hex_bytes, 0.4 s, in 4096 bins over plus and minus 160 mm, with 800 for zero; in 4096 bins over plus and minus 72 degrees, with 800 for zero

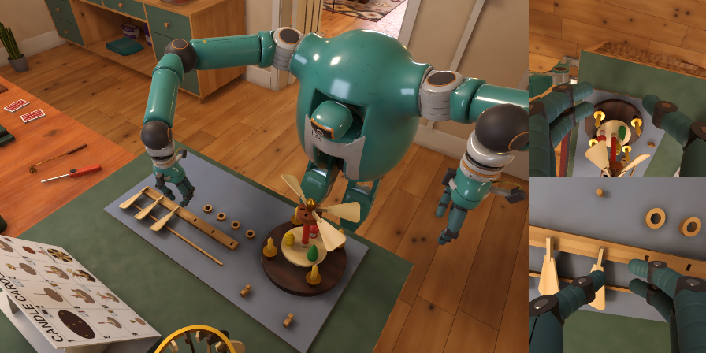R -249 752 686, 5 100 3, 94 -4 -35, 22, tips 0 -21 145, 12 18 146, -12 19 147. L 358 544 427, 0 100 0, -43 0 -90, 50, tips 0 34 145, 12 -33 147, -12 -33 147. Base. Camera 850, 0 69 72, 100 0 0

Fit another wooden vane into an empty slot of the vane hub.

7E87138818027ED885D3080080080080080080080080080080080080080080080099D800800800800800800800800800800800800
